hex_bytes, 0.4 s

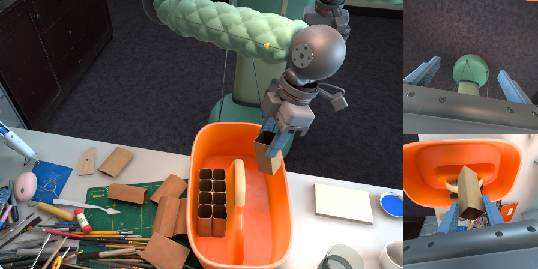R 137 493 431, -24 97 -9, 16 -5 -99, 44. L 326 511 795, 0 100 0, -98 0 20, 110. Camera 797, 0 74 68, 100 0 0

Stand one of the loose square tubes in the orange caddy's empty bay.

9D685DC288545AF6F89D37FF7FA8008008007FE000
